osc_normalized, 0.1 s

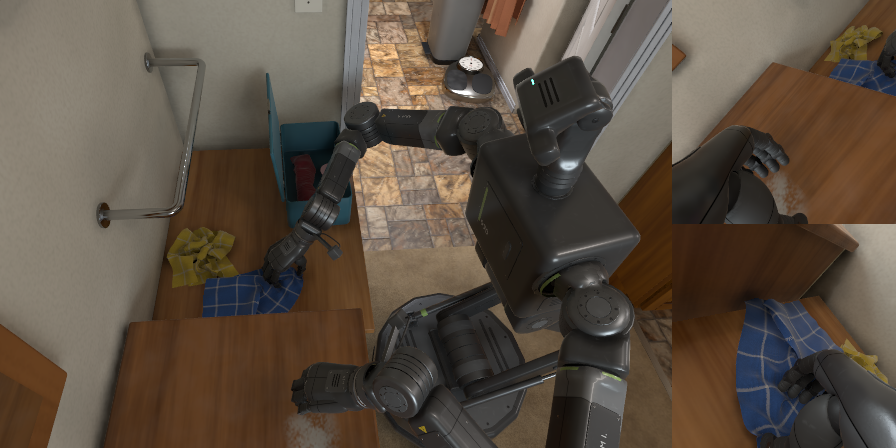R 517 -152 15, 0 0 -100, 95 31 0, 48, tips 16 15 124, 21 78 125, 4 78 125, -12 79 122, -27 81 109. L 488 213 223, 0 0 -100, -90 43 0, 55, tips 15 -12 124, 21 -82 125, 4 -82 125, -12 -82 121, -27 -84 109. Base. Camera 552 433 1021, -15 -58 -80, -98 21 3

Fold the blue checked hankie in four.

[0.000, 0.000, 0.000, 0.000, 0.000, 0.000, 0.00, 0.000, 0.000, 0.000, 0.006, 0.005, -0.001, 0.000, 0.000, 0.000, 0.000, 0.000, 0.000, 0.000, 0.000, 0.000, 0.000, 0.000, 0.000, 0.000, 0.000, 0.000, -0.14, 0.000, 0.000, 0.000, 0.000, 0.000, 0.000, 0.000, 0.000, 0.000, 0.000, 0.000, 0.000, 0.000, 0.000, 0.000, 0.000, 0.000, 0.000]
